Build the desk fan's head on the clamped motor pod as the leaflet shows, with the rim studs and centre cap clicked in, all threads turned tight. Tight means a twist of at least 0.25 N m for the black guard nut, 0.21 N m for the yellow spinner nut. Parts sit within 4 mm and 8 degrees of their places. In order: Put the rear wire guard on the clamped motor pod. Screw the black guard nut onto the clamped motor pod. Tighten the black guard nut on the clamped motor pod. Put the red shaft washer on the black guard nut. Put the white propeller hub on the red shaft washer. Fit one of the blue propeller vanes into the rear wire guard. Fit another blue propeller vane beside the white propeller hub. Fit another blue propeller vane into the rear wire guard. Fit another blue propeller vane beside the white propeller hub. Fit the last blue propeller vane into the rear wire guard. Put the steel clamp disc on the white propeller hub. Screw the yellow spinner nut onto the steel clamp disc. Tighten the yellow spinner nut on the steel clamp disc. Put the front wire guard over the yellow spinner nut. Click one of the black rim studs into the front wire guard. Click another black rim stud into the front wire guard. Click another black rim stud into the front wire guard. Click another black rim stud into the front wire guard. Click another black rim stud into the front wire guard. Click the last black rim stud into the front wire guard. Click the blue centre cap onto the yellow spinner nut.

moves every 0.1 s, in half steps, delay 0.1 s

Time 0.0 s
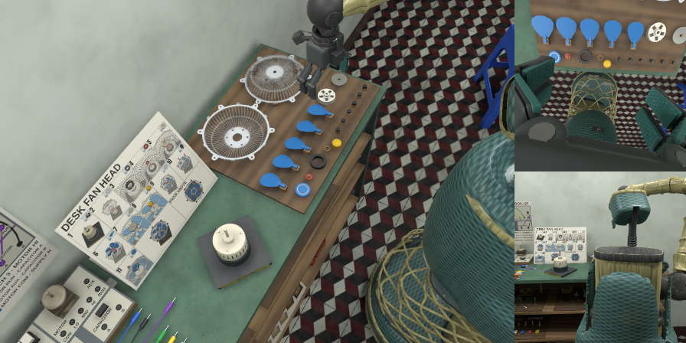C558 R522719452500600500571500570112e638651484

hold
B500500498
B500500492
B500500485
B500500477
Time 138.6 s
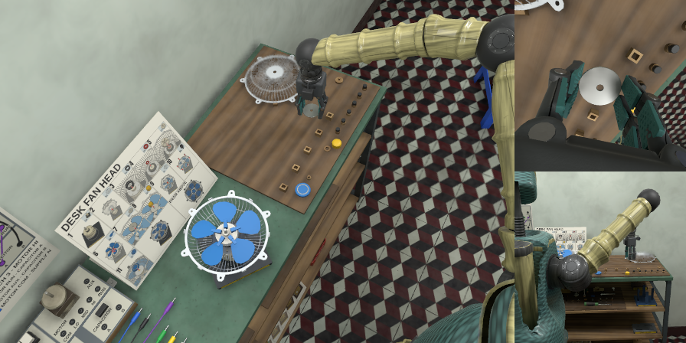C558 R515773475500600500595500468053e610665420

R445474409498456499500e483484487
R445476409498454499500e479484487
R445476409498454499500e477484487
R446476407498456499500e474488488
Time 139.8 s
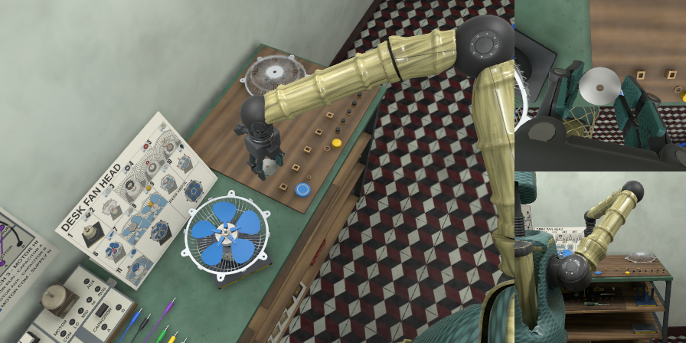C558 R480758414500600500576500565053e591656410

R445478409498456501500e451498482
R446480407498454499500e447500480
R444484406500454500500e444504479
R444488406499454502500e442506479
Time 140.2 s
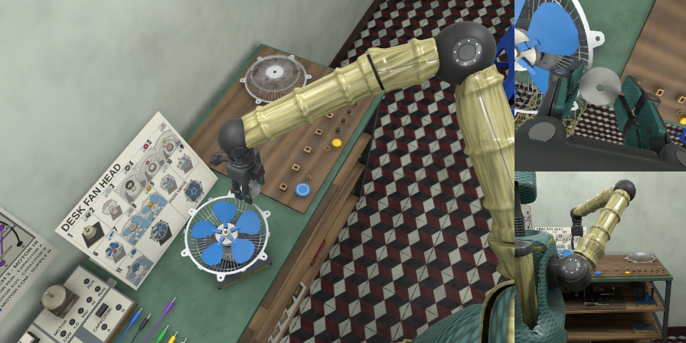C558 R467752392501600500545500589053e580655406

R447494409498456501500e442508479
R451500417498460499500e441512481
R464508439500470500500e455514485
R476514462499480502500e471512492
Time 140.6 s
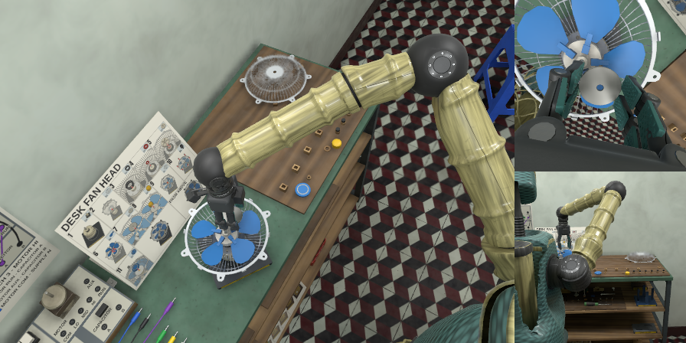C558 R456751372501600500514500599053e567657401

R491510483e488506499
Re498502501
hold
hold
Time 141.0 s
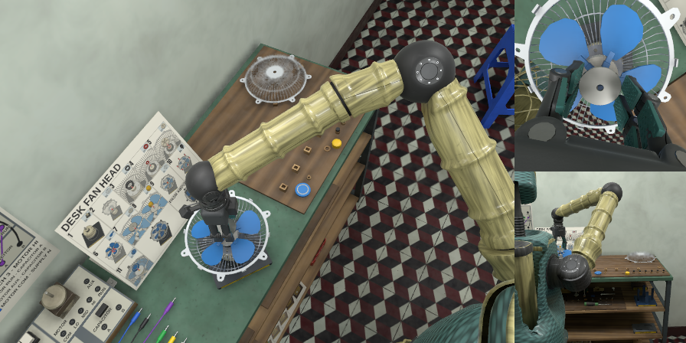C558 R453753367500600500505500600053e563658399

hold
R499502498
R497506497
R497508497
R496508499
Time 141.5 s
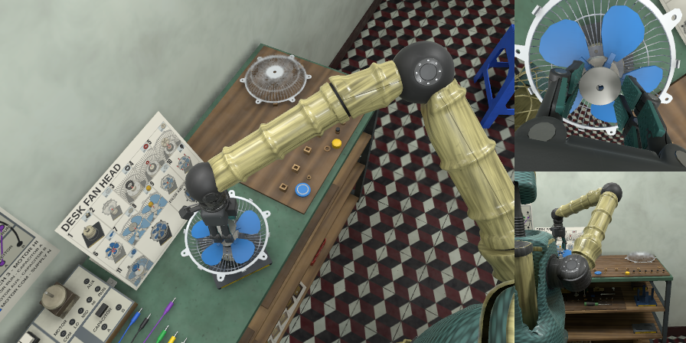C558 R452754367500600500505500600053e562659399

R498506499
R498504499
R500506500
R500510500
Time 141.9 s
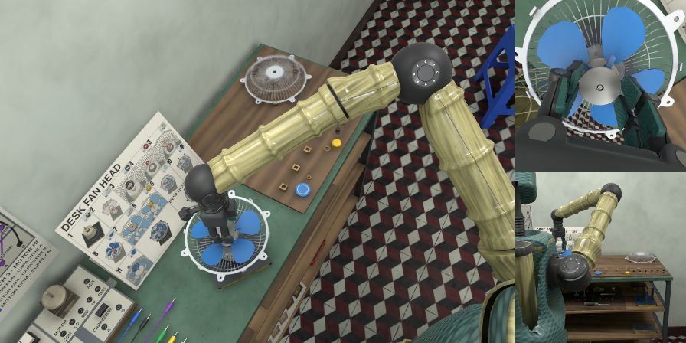C558 R452755366500600500505500600053e561659399

R500512500
R500510500
R501510498
R501508498
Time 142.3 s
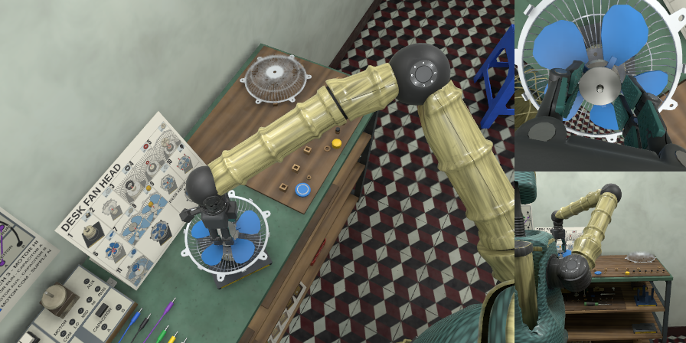C558 R452758367500600500505500600053e561660399

R500504500
hold
R500500500
hold
hold
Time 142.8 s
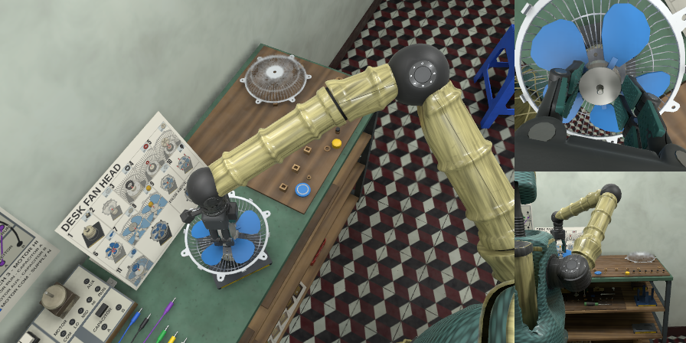C558 R452759366500600500505500600053e560660399

hold
hold
R500502500
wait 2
R500500500
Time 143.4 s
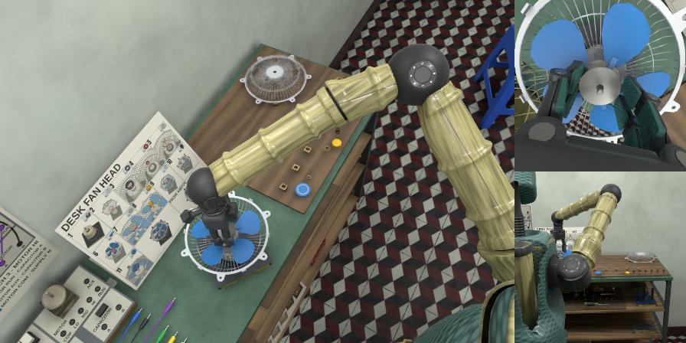C558 R452759366500600500505500600053e560660399

R500500500500500500510
R500500500500500500509
hold
hold
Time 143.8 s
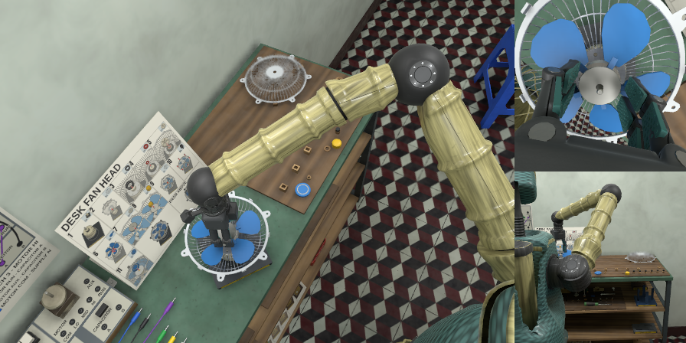C558 R452759367500600500505500600063e560660399

R500496500
R503478503
R510460509500498500479e520488504
R523460521e534490512
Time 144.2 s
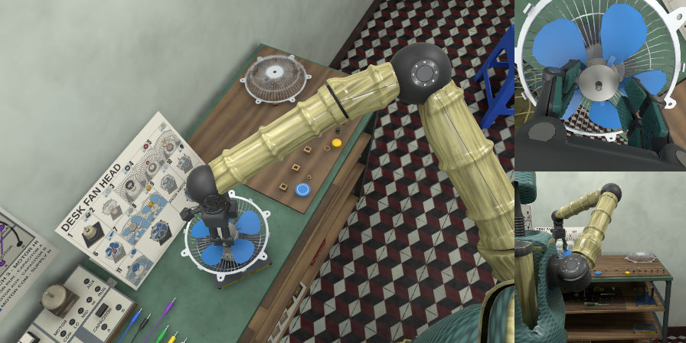C558 R452756367500600500505500600059e561659399

R535472535500496500500e544494521
R545488546501494498500e550500527
R551500553501492498500e556504531
R559508561500492500500e566510538
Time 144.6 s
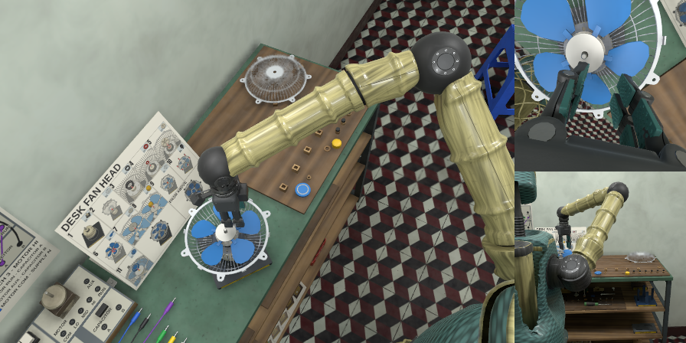C558 R461751376500600500501500600041e570658404

R567510570500492500500e574512540
R572514575500490500500e578516540
R572518573501490498500e577520537
R570522573501490498500e575524537
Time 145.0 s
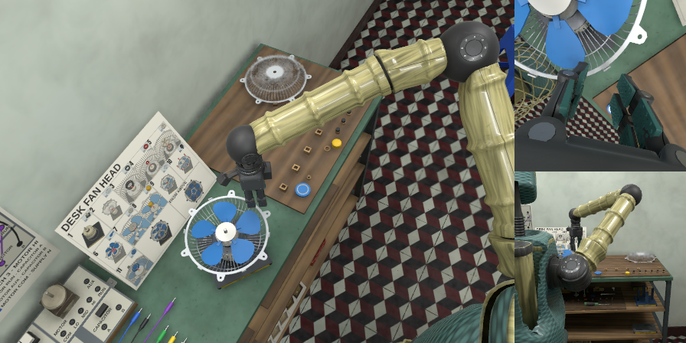C558 R475754391500600500494500600041e586660412

R568526572501490498500e573526534
R568532572501492498500e572528532
R569534570500492500500e571530527
R569534570500490500500e572532525
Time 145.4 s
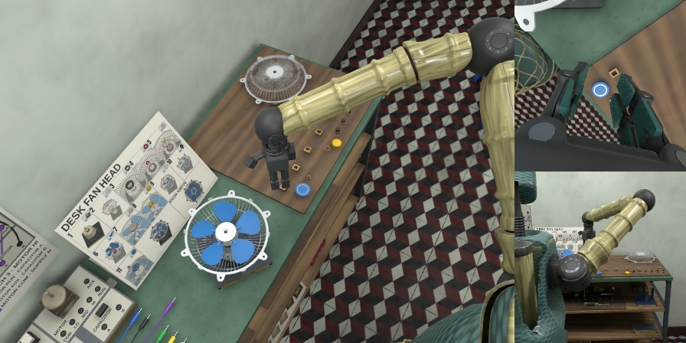C558 R488759405500600500488500599041e603666420

R569532570501490498500e570532523
R569532570502492499500e567532520
R569534570502492499500e568534518
R567532570501490498500e566536515
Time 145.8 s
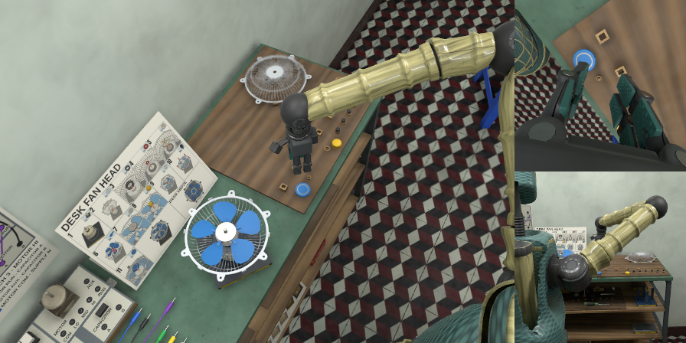C558 R505767423500600500480500598041e619674425

R567532570500490500500e565536513
R567534570500492500500e564536510
R567534570501492498500e562534508
R566532567501492498500e558536507
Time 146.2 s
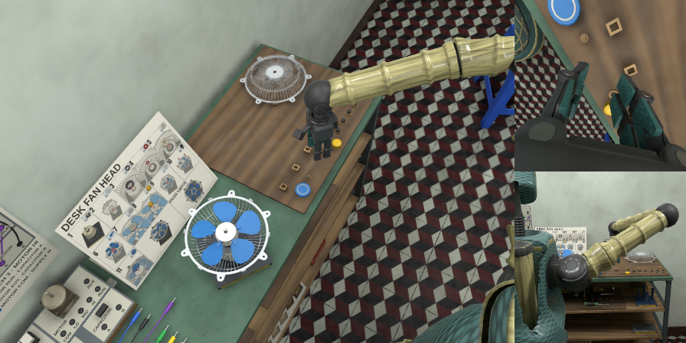C558 R518774437500600499474500596041e634682428

R564530565502492499500e555534504
R555526554502492501500e546528501
R539518538500494500500e531520501
R519508520e515510500
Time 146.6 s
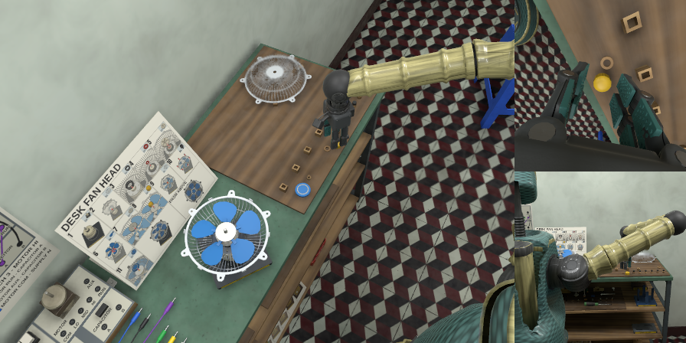C558 R533781452499600500467500594041e646690429

hold
hold
hold
hold
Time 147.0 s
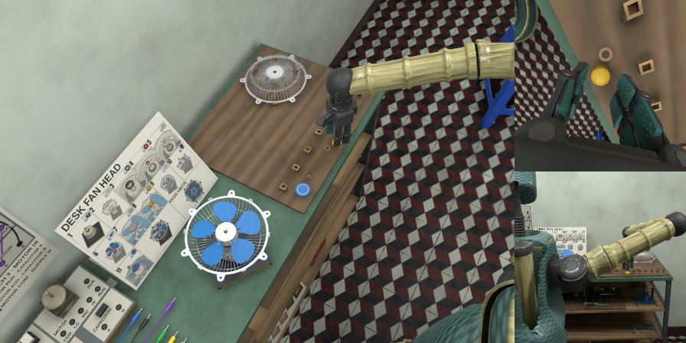C558 R534781453500600500467500594041e648691429

hold
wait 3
R496516499
R496534499
R498542499
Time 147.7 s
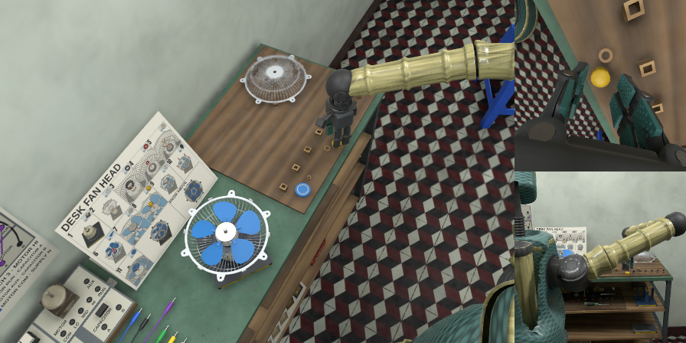C558 R534783453500600500467500594041e647691430

R498536499502500501500
R501522498
R501508498
hold
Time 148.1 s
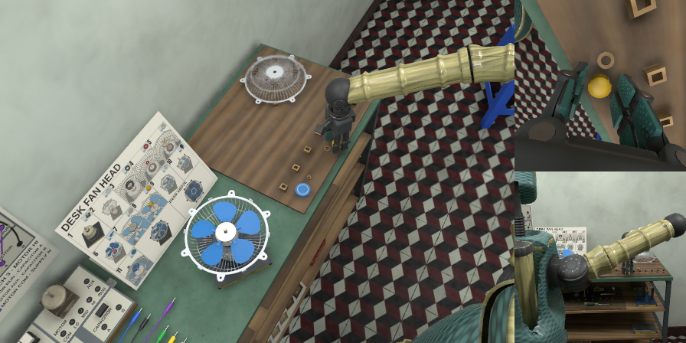C558 R534790453500600500467500594041e645693431

hold
R498498499500500500460
R498498499500500500460
R499500498500500500460
R501500498500500500472
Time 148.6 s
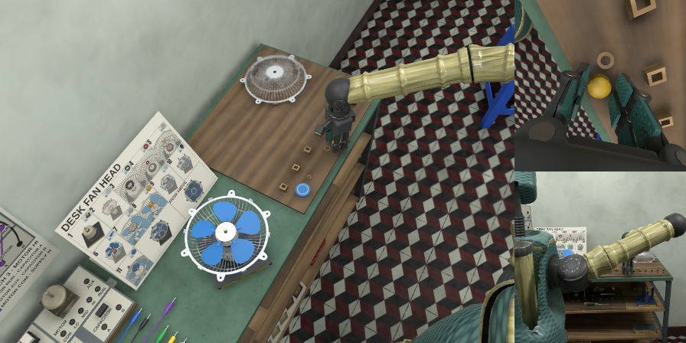C558 R534790454500600500467500594027e645693431

Re501506502
hold
hold
hold
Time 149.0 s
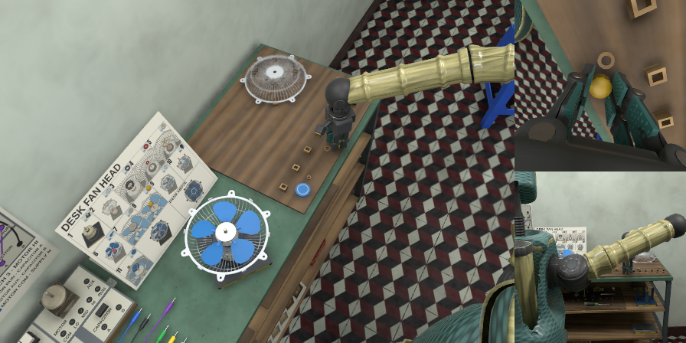C558 R534790453500600500467500594026e645693431

R499484498
R497470497500498500500
R487468486500488500500
R473474471501478498500
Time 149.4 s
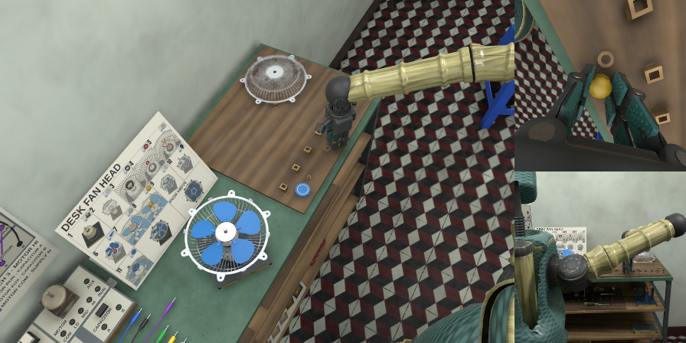C558 R534787453500600500466500594026e646692430

R453472453501462498500e468486501
R437464438500448500500e456484502
R432462428500442500500e446478501
R430460425498440499500e442476500
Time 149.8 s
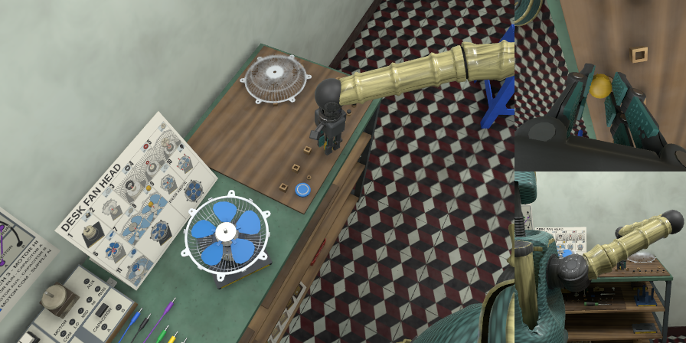C558 R524781444500600501442500581026e639689430

R430460425498440499500e440478497
R428460427498440501500e438480497
R428462427499440502500e437482496
R430462427500440500500e435482493
